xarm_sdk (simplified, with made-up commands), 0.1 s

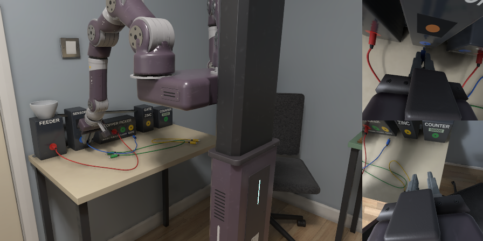R 382 -313 183, 54 20 -82, 35 -94 0, 26. L 537 194 60, 59 1 -81, 2 -100 -1, 12. Base. Camera -561 684 455, 69 -68 -26, -70 -71 0
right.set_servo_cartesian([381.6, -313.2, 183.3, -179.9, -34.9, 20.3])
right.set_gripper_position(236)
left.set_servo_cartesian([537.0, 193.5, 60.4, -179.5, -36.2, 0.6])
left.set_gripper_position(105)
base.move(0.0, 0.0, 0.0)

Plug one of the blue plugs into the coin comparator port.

right.set_servo_cartesian([381.7, -313.2, 183.3, -179.9, -34.9, 20.3])
left.set_servo_cartesian([537.1, 193.1, 60.0, -179.5, -36.2, 0.6])
left.set_gripper_position(0)
